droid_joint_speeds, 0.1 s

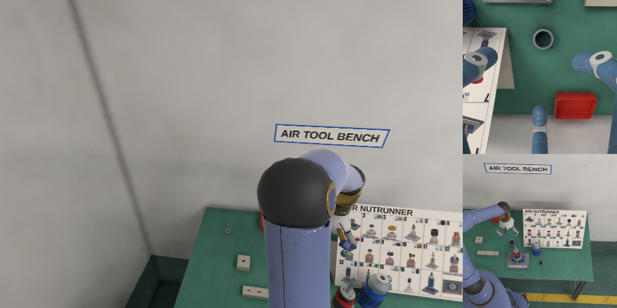R joints -8 21 -63 112 22 59 -101, 344 -273 223, 1 -1 -100, 80 60 0, 82, tips 0 -55 147, 38 22 146, -41 24 146. Torso joints 541. Base. Camera 27 125 790, 83 -25 -51, -28 -96 0

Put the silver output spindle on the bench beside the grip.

[-0.56, -0.81, -0.51, 0.15, -0.81, 0.20, 0.40, 0.56, 0.000, 0.026, 0.000, -0.035, -0.020, -0.050, 0.033, -0.021, -0.044, 0.001, 0.000, 0.000, 0.00]
